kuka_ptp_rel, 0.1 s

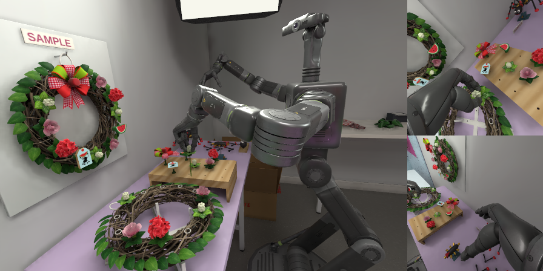R joints 106 53 -66 68 -66 91 -171, 500 -291 376, -21 43 -88, 90 43 0, 96, tips 15 -12 123, 21 106 124, 4 106 125, -13 107 122, -28 104 102. L joints 86 70 -72 117 77 -70 31, 450 269 161, 0 -1 -100, -95 32 0, 12, tips 15 -31 124, 24 -57 126, 6 -59 125, -10 -42 58, -21 -41 52. Torso joints 363. Base. Camera 170 911 404, 31 -91 -27, -95 -30 -7

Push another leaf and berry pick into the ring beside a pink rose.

R: PTP_REL {A1 0.13, A2 -0.09, A3 0.00, A4 -0.13, A5 -0.01, A6 0.10, A7 0.02}
L: PTP_REL {A1 0.28, A2 1.02, A3 -0.19, A4 -2.84, A5 0.22, A6 0.27, A7 -1.18}
L: GRIP(0.4)
SET_torso({t1 -0.9})
